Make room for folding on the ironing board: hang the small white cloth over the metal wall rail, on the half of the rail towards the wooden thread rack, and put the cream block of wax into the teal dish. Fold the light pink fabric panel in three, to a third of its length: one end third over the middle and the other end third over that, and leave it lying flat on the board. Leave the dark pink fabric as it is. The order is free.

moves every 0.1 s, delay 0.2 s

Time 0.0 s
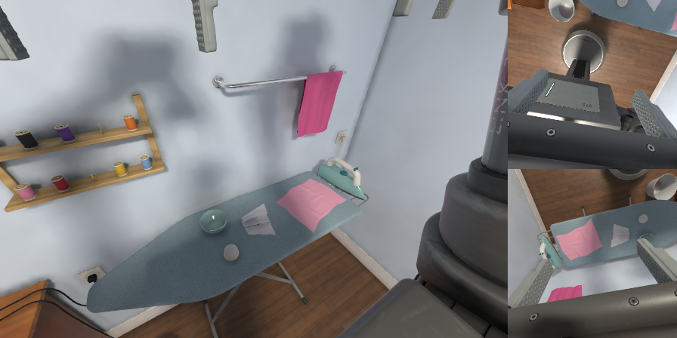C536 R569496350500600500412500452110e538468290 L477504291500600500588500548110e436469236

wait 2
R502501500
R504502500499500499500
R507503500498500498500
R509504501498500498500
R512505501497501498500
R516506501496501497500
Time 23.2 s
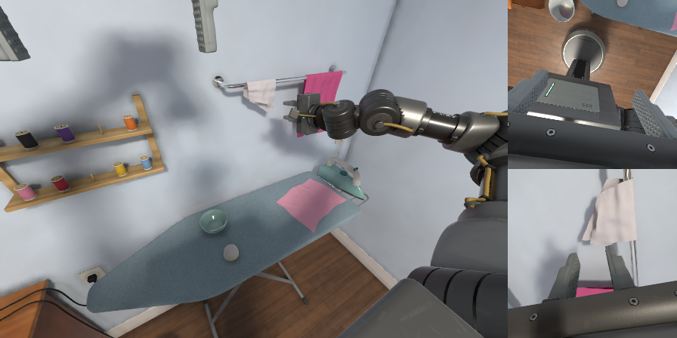C536 R527554410453517586492402515035e622544329 L477504291500600500588500548110e436469236

hold
hold
hold
R500501499 L500501499
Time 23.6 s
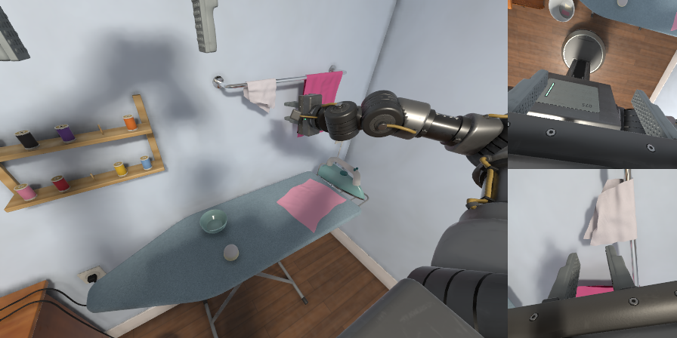C536 R528554409453517586492402515035e623544328 L477504291500600500588500548110e436469236

R500504499e500503499 L500504499e500505500
R500510500e500509499 L499510500e499511500
R500516500e500516500 L499516500e499517501
R500522501e500520500 L499521500e500519500
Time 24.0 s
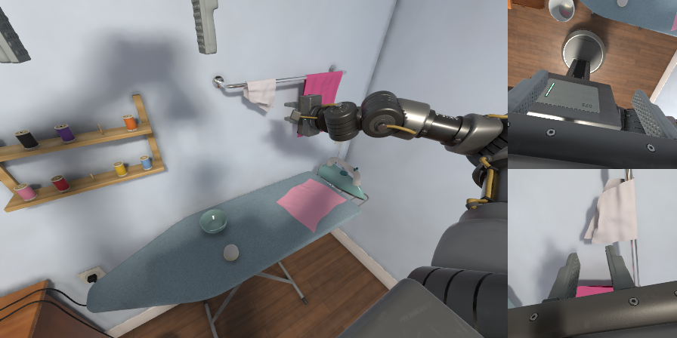C536 R528554409453517586492402515035e622544328 L477504291500600500588500548110e436470236

R500526500e500523500 L500526500e503520498
R500526500e500524500 L500526500e503521498
R500523499e500523500 L501523499e501522500
R500520500e500521500 L500521499e500522501
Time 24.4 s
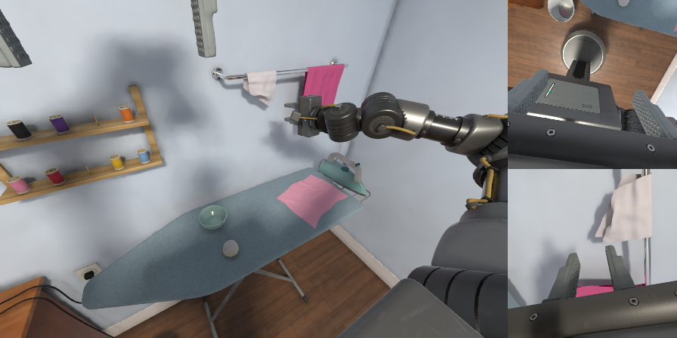C536 R528556409453518586491402515035e623545328 L477506291500600500588500548110e437470235

R499520500e500521500 L499521500e500521500
R499522500e500522500 L499522500e500521500
R499521500e500521500 L500520500e500521500
R500520500e500520500 L500520500e500521500
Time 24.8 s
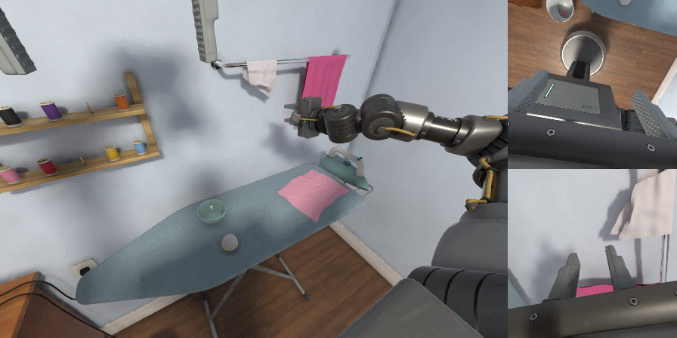C536 R528556409453517586492402515035e623546328 L477506291500600500588500548110e437470236

R500519499e500520500 L500519500e499521500
R500519499e500521500 L500520499e499521500
R500519500e500521500 L500520499e499521500
R500521500e500521500 L499521500e500521500
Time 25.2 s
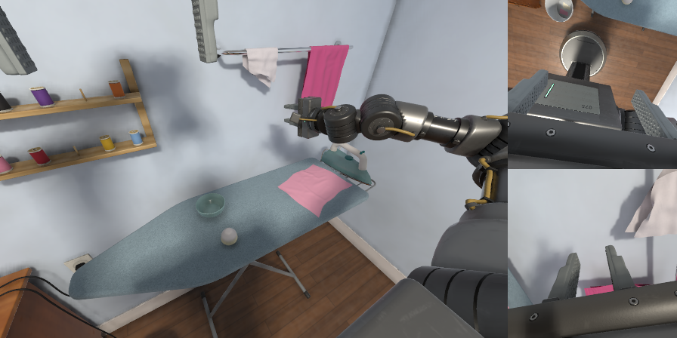C536 R528556409453517586492402515035e623545328 L477506291500600500588500548110e437470236

R500522500e500521500 L499521500e500521500
R500522500e500521500 L500522500e500522500
R500521500e500521500 L500521500e500522500
R499519499e500521500 L500519499e499523501
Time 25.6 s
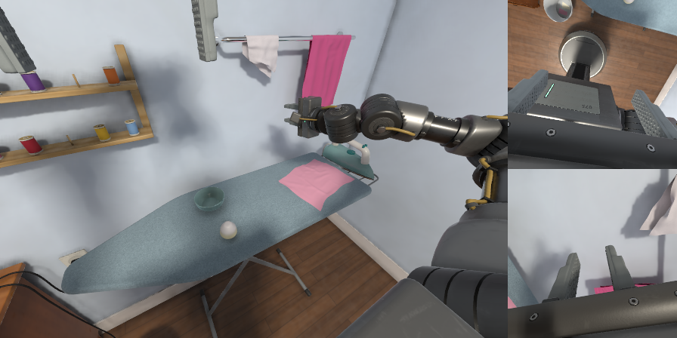C536 R528556409453517586491402515035e623545328 L477506291500600500588500548110e437470236

R499514499e499518500 L500514499e497522502
R500508499e500512500 L500509500e498515502
R500502500
hold
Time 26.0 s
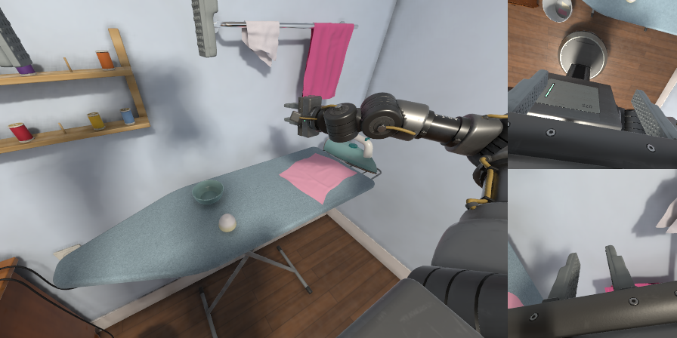C536 R528555409453517586492402515035e622544328 L477504291500600500588500548110e436469236

L500500499
hold
hold
R496503495497502501503
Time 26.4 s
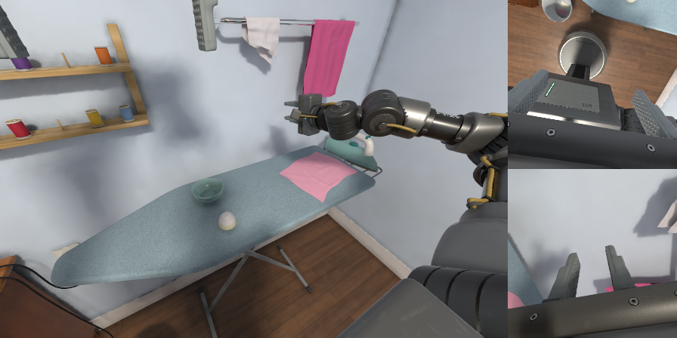C536 R528554409453517586492402515035e622543328 L477504291500600500588500548110e436469236

R493506490493505502506
R488509484489507503500
R486511480487509504504
R485511478486511504500
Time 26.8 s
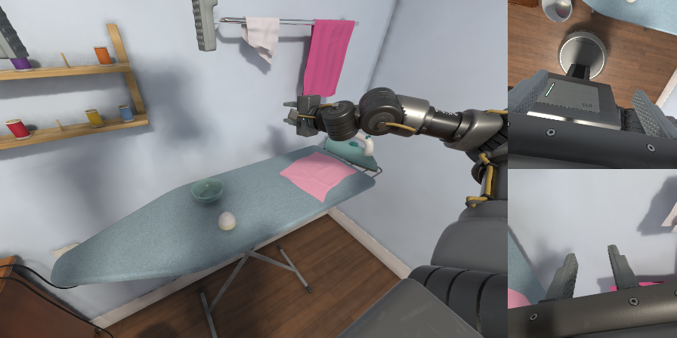C536 R526556406456522587494403522041e618538331 L477504291500600500588500548110e436469236

R485511478485511504504
R485511478485511504500
R485513478484512504504e450453508
R486512478484512504500e451456503
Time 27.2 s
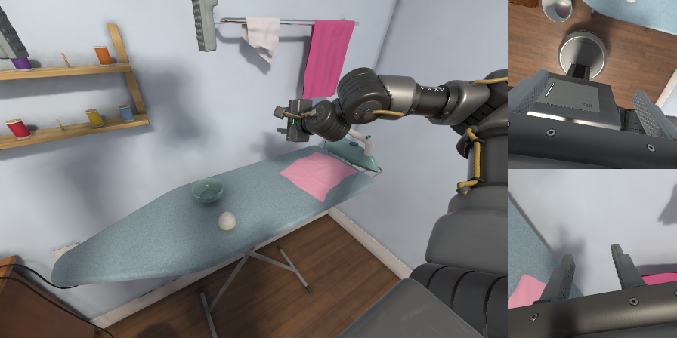C536 R520560397466537586505409541049e603522337 L477504291500600500588500548110e436470236

R485512477484512504503e453458498
R485512476485511504500e456461493
R485512476485511504504e459465490
R485512475485512505500e463473491
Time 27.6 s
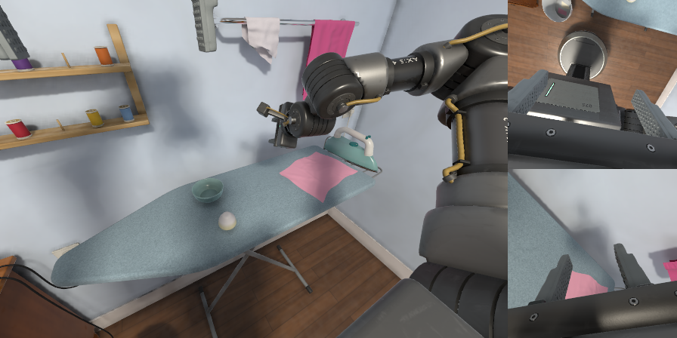C536 R514565388477554581518420558056e584505337 L477504291500600500588500548110e436469236

R485512475485512505504
R484512476485511504500
R484512476484510504504
R484511475484510505500
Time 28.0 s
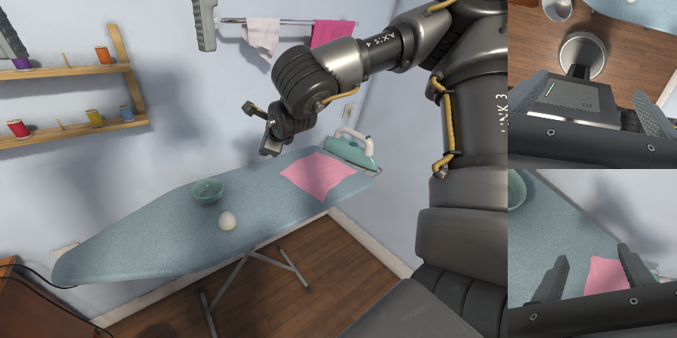C536 R508570379484567573532433567064e573497335 L477504291500600500588500548110e436470236

R484511475485511505504
R483511475485511504500
R483511475485510504503
R483511475485510505500e486499501
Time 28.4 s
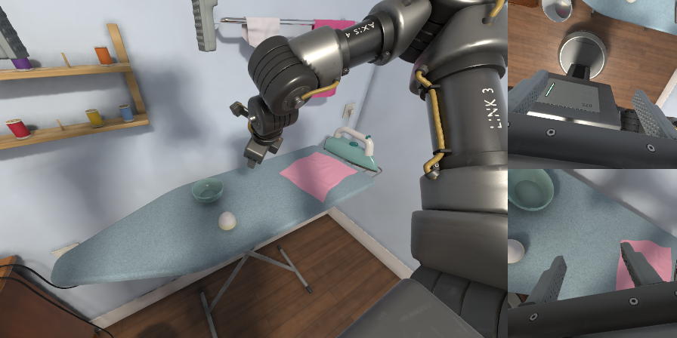C536 R501575368490582557548454574072e561494334 L477504291500600500588500548110e436469236

R484511475485511505504
R485511476485511505500
R485512477485510504504
R485514480485510504500
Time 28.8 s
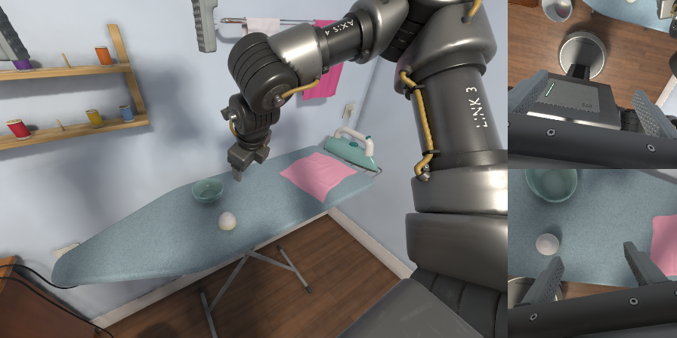C536 R494580357492592539562474574079e556495335 L477504291500600500588500548110e436469236

R486516482485510505500
R487520484487509504500
R486526486489508504500
R487535490
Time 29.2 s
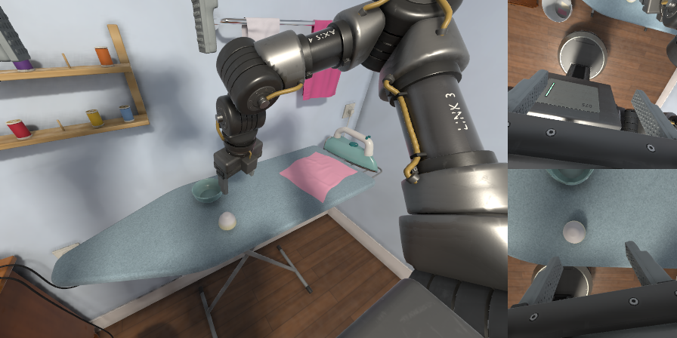C536 R488586349490597520574493567083e553501340 L477504291500600500588500548110e437469236

R488540494498501501503e481522512
R492535498e484518509
R496524501500500500500
R499512501
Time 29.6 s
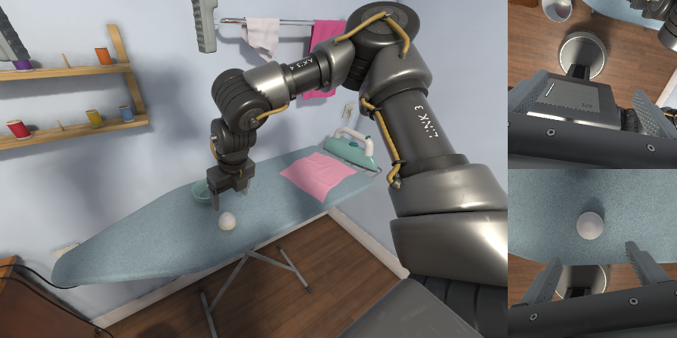C536 R483600345489598513578500563085e546509345 L477504291500600500588500548110e436470236

hold
hold
R500499500
hold
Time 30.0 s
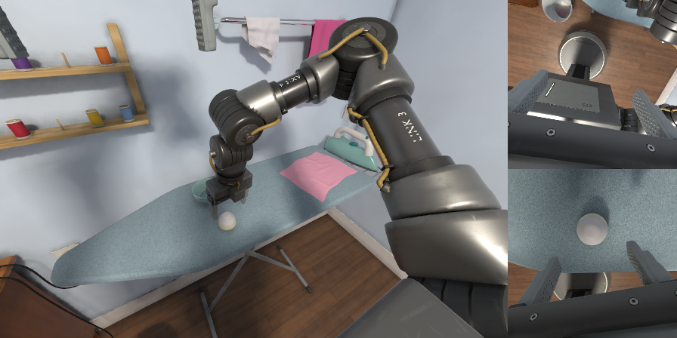C536 R482605346489598513578500563086e545511346 L477504291500600500588500548110e436469236

hold
hold
R498511503
R495523506
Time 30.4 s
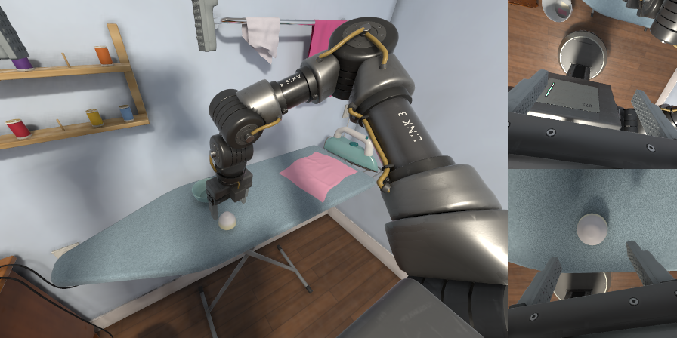C536 R482605346489598513578500563086e545511346 L477504291500600500588500548110e436469236

R492534508
R492536509
R494532507
R496525505
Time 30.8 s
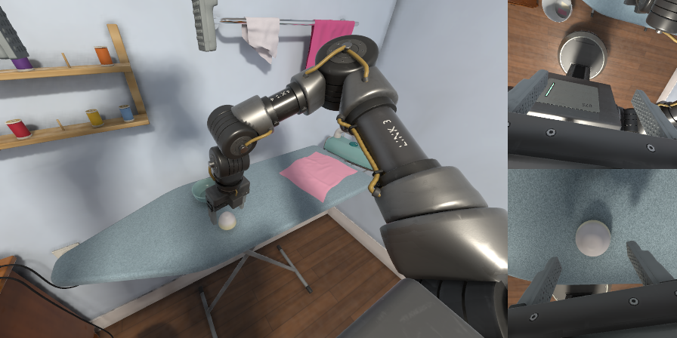C536 R480617349489599513578500563086e540520350 L477504291500600500588500548110e436469236

R497519503e494512504
R498516502e494509502
R498510501
hold
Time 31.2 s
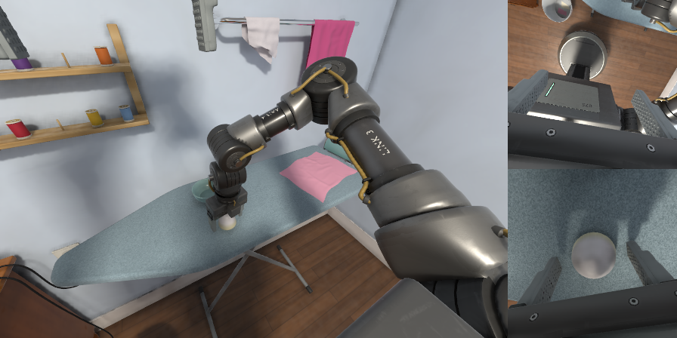C536 R478626351489598513578500563086e537526352 L477504291500600500588500548110e436469236

hold
hold
hold
hold
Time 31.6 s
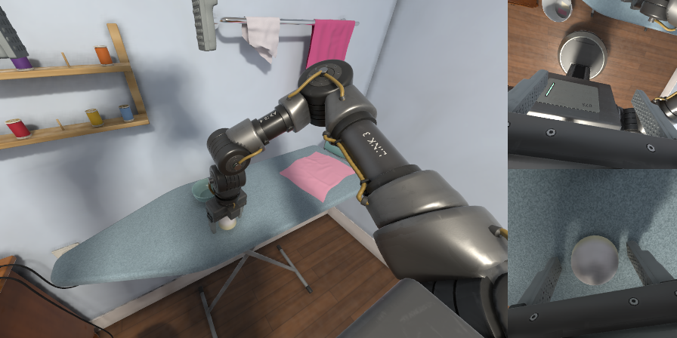C536 R478627351489598513578500563086e537527352 L477504291500600500588500548110e436469236

R500500500500500500467
hold
hold
hold
hold
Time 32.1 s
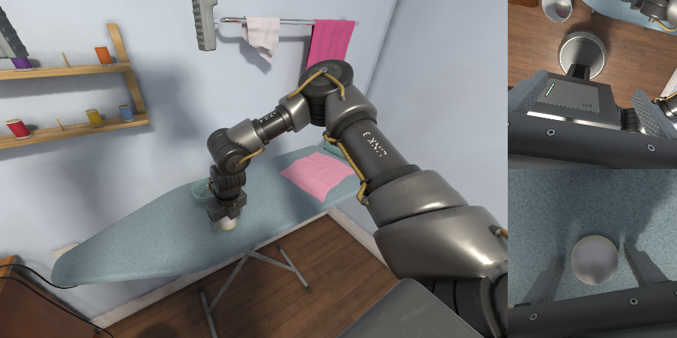C536 R478627351489598514578500563064e537527352 L477504291500600500588500548110e436469236

hold
R500500500500500500494
hold
R500493500
R500482500
R499470501
R498463503
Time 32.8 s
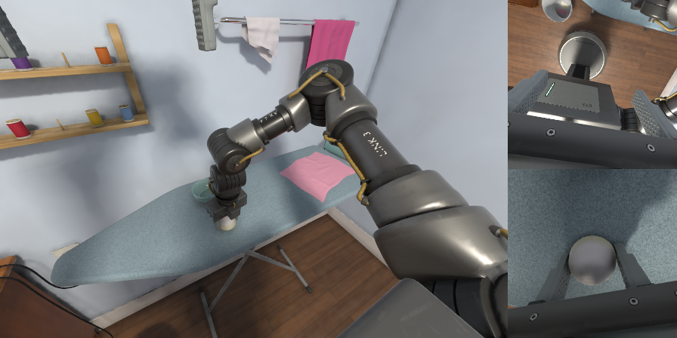C536 R478625351489598513578500563056e538525351 L477504291500600500588500548110e436469236

R492465512
R483474526
R475485538e482496495
R471493546e474502495
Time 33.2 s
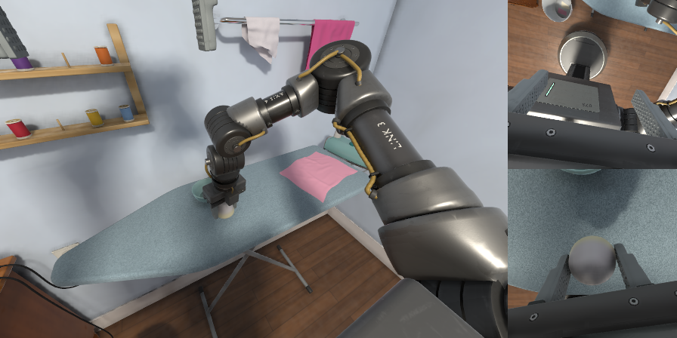C536 R477613353489598514578500563056e540518349 L477504291500600500588500548110e436470237

R470496546
R472496545
R476497538
R482498528
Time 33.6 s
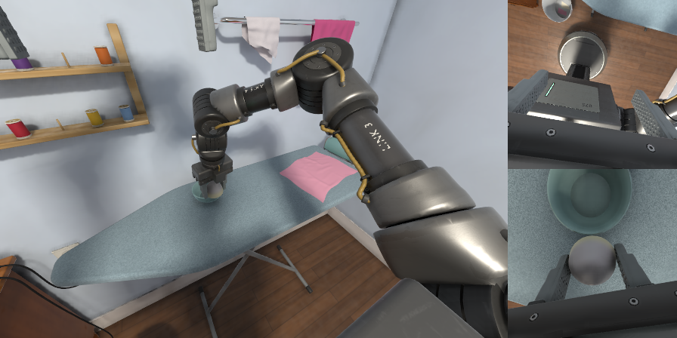C536 R464608372489599513578500563056e527520346 L477504291500600500588500548110e436469236

R490499516
R496499507
hold
hold
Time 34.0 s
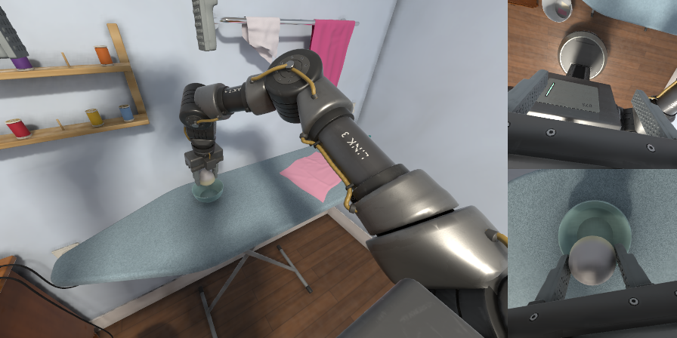C536 R458607383489599513578500563056e520523345 L477504291500600500588500548110e437469236

hold
R499510501
R498521502
R498529503
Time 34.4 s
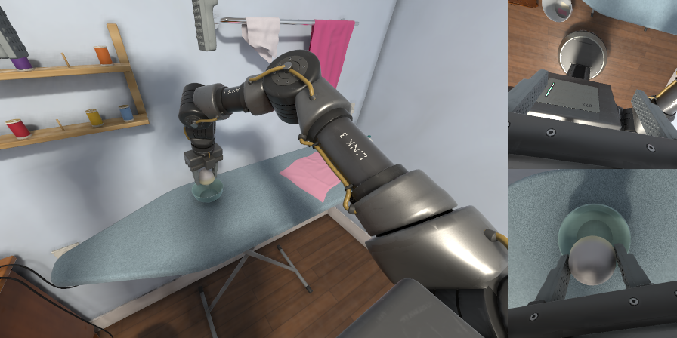C536 R458607383489598513578500563056e519523345 L477504291500600500588500548110e436470236

R497528504
R498524503
R499518502e498517505
R499513501
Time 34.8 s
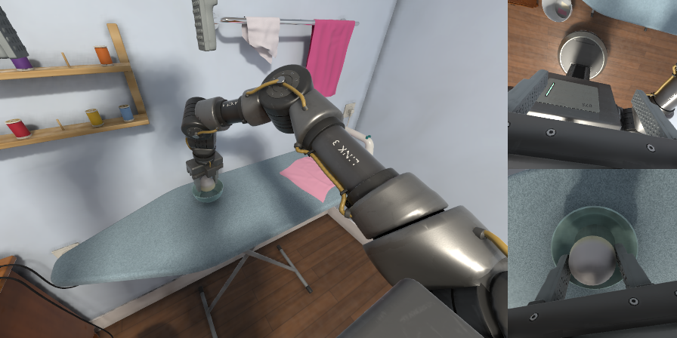C536 R457617384489599513578500563056e517529346 L477504291500600500588500548110e436469236

R500511500500500500510
R500506500500500500506
hold
R500500499
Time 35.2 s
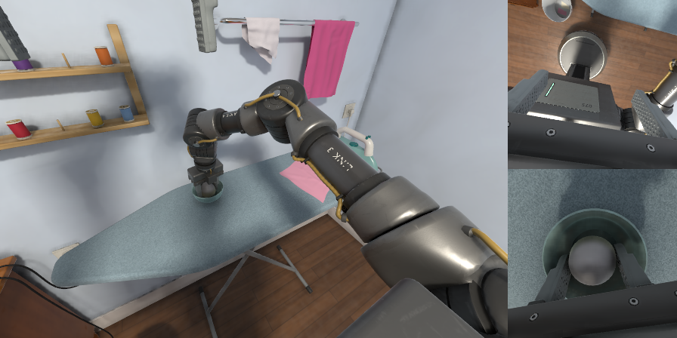C536 R457625385489598513578500563063e517536348 L477504291500600500588500548110e436469236

hold
hold
R500500500
hold
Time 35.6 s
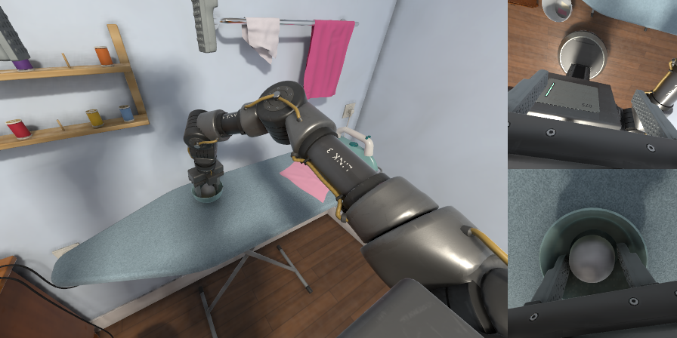C536 R457625385489599513578500563062e517536348 L477504291500600500588500548110e436469236

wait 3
R500489500
R500476500
R500465500
R501462499
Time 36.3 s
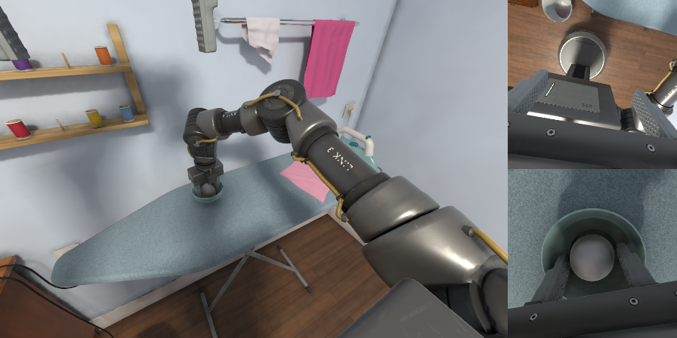C536 R457620385489598513578500563062e517533347 L477504291500600500588500548110e436469236

R506462501
R514465503500500500493
R529476506502500502500
R542488509503499503488
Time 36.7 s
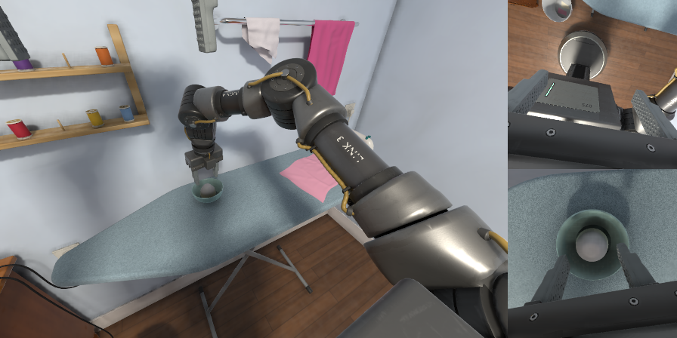C536 R459605385489598514578500563062e521523346 L477504291500600500588500548110e437469236

R551497511504499504500
R553501511504499504494
R552503511504499503500
R551503511504499503495e556500502
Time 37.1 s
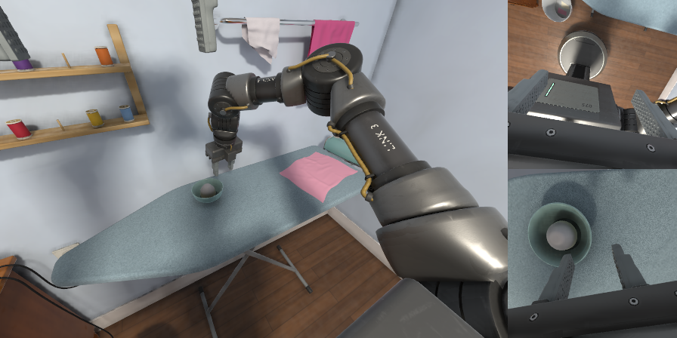C536 R475602389484597518577500564044e537520349 L477504291500600500588500548110e436469236

R551503511504499503500e556501499
R552503510503499503494e556505497
R553503510503499503500e557513496
R552504511503499503495e556519494
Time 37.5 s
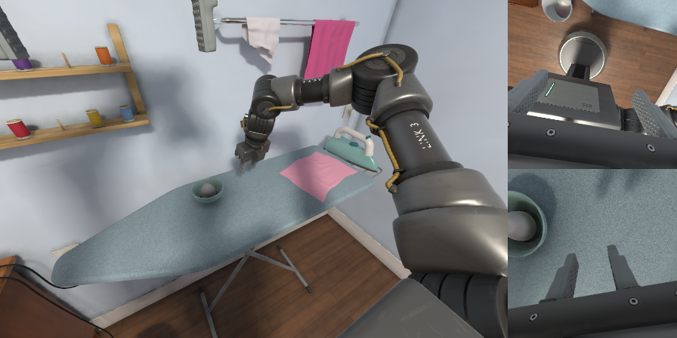C536 R497603393480595524576500565033e562520351 L477504291500600500588500548110e437470236

R552503511504499503500
R551504511504499503495
R550507510504499503500
R549512510503499503500e546526485
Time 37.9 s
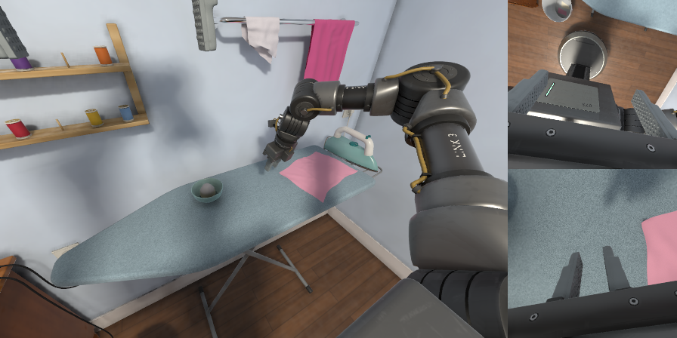C536 R518605397475593528575500566023e585527348 L477504291500600500588500548110e436469236

R546518509
R541522508
R529520506
R518513504
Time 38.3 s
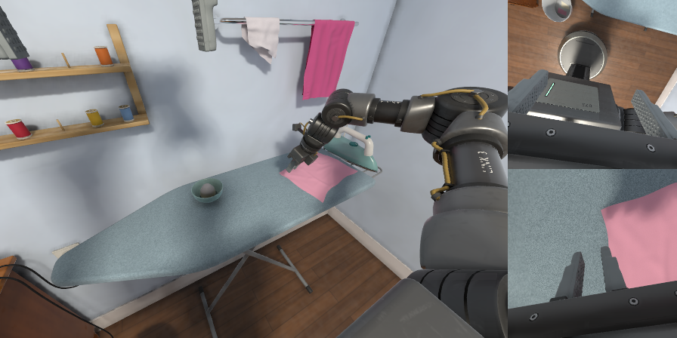C536 R540612402471591531574501567023e606538341 L477504291500600500588500548110e436469236

R508506501
hold
hold
R500500500
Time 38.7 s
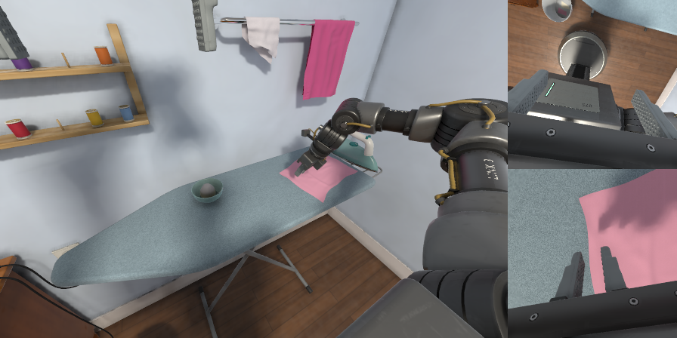C536 R545615403471591531574501567023e609541340 L477504291500600500588500548110e436469236

R499501501
R495508503
R491516506
R489520509
R489521509
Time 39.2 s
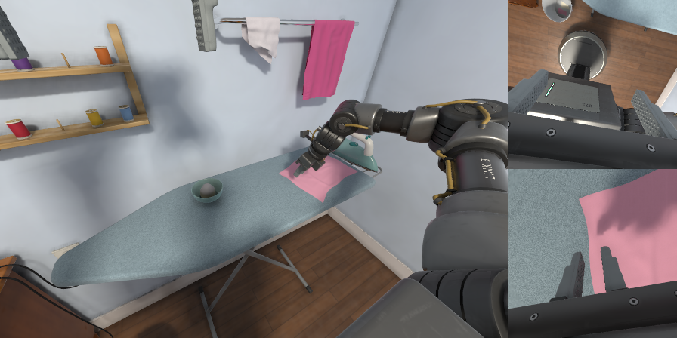C536 R544619404471591531574501567023e607541342 L477504291500600500588500548110e436470236

R492517506501500500500
R496513502
R499509500
R500508500
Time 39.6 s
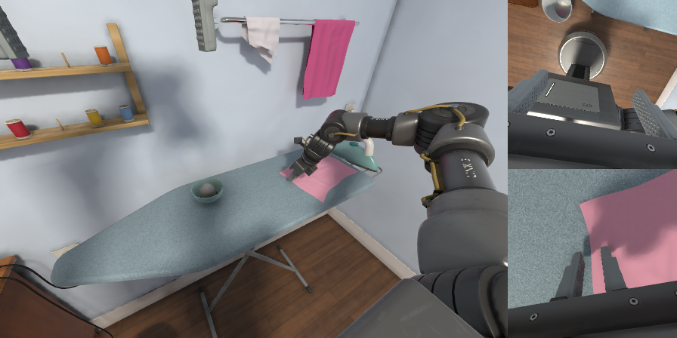C536 R540626407472591531574500567023e603544344 L477504291500600500588500548110e436469236

R500505500
hold
hold
R500504500499500500494
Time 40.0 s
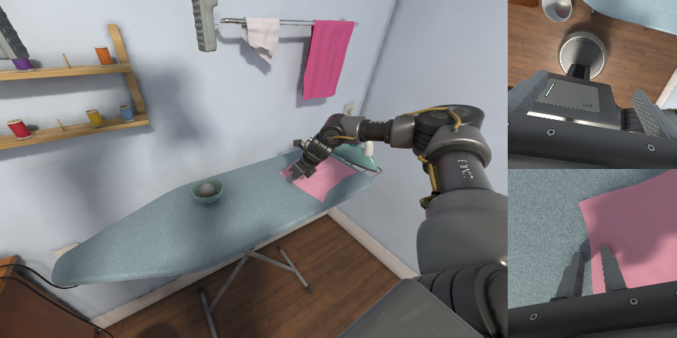C536 R540627407472590532574500567023e603545345 L477504291500600500588500548110e436470237

hold
hold
hold
R500504499499500500494
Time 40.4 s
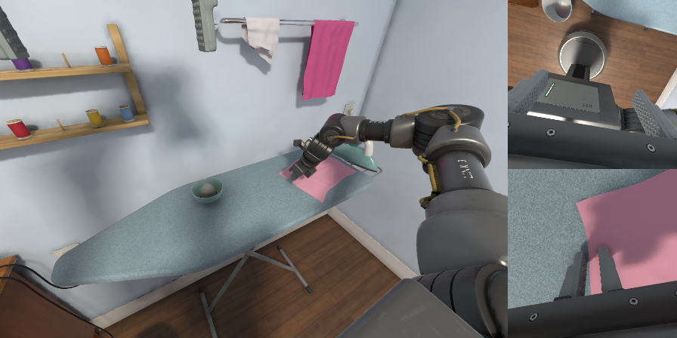C536 R540627407472590532574500567017e602545345 L477504291500600500588500548110e436470237

hold
R500504499499499500494
R500504499499499500494
R500504499
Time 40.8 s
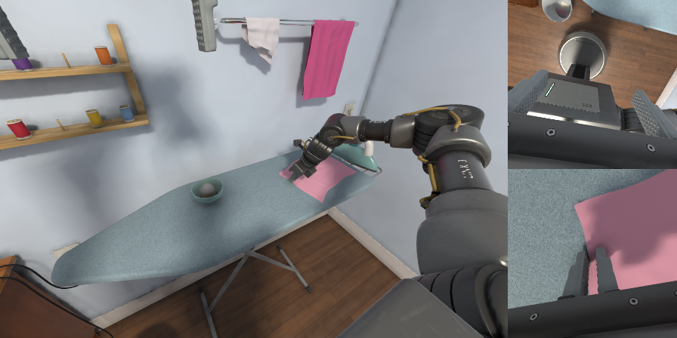C536 R540627407472590532574500567003e602545345 L477504291500600500588500548110e436470236

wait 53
R499504499
R496500497
R492497495
R487496493500500500495
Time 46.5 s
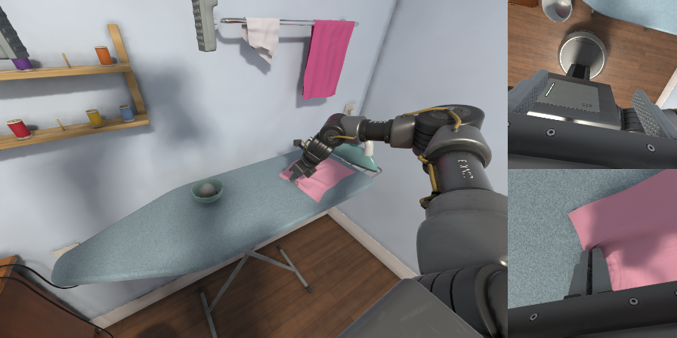C536 R540627407471590531574500567003e603545345 L477504291500600500588500548110e436470237

R484496491
R484497490
R484498490
R485499492
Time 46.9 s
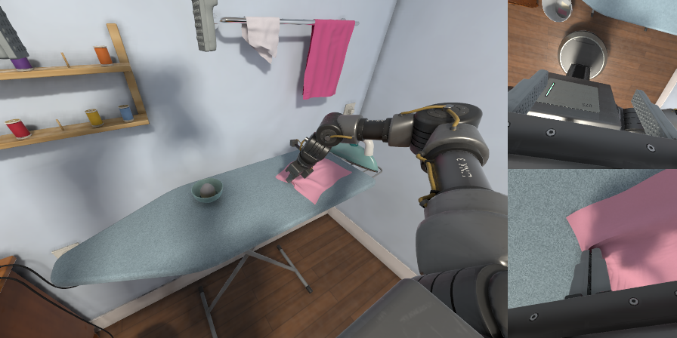C536 R536626404472591531574500567001e601544345 L477504291500600500588500548110e436470236

R488500494
R493500496
hold
hold
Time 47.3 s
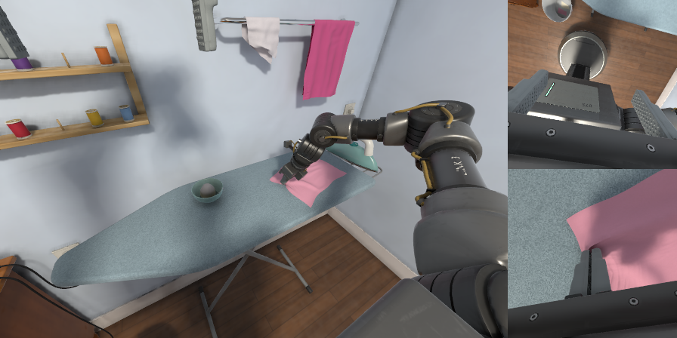C536 R530626401471591531574500567001e598544347 L477504291500600500588500548110e436470236

hold
R501498501497500503500
R502497503494500506500
R505496504491500509500
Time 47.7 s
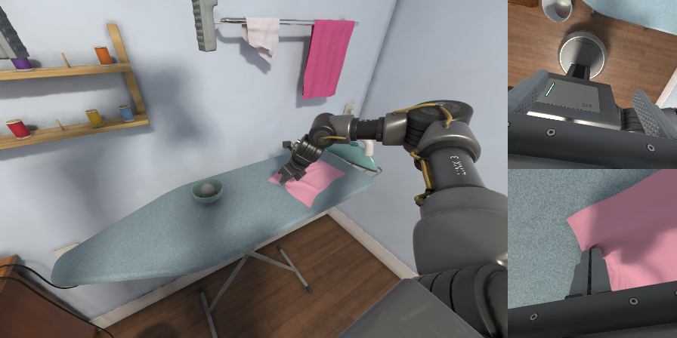C536 R529625401470591530574502567001e598544347 L477504291500600500588500548110e436470236

R506496505489500511500
R507495507487500513500
R507495508487500513500
R509495509487500513500
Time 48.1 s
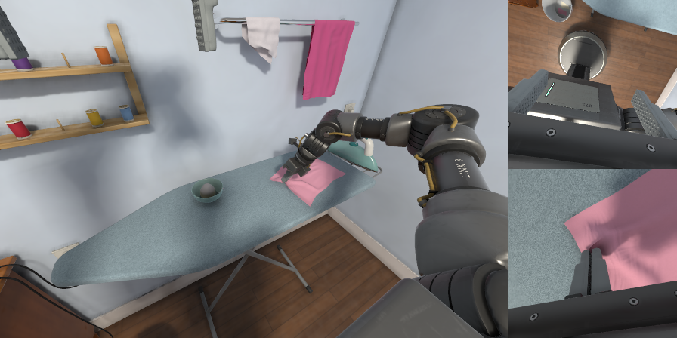C536 R531624403459589518572520566001e601545346 L477504291500600500588500548110e436469236

R511496511487500513500
R511497512488500513500
R511496512489500512500
R513495512492500508500
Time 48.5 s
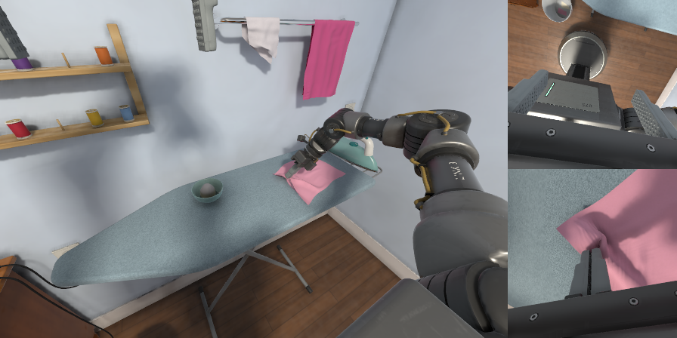C536 R536622407441580500565548559001e599549347 L477504291500600500588500548110e436469236

R514495513496500504500
R515495516
R517495518
R519496519502500498500
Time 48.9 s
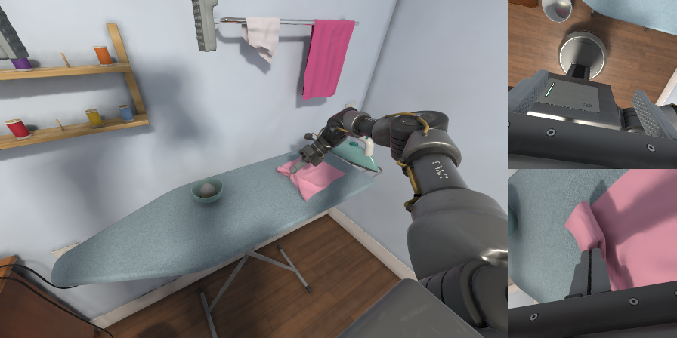C536 R542620413434575494561557555001e592550351 L477504291500600500588500548110e436469236

R519499519503500496500
R519500520504500495500
R519501519505500495500
R517505517505500495500
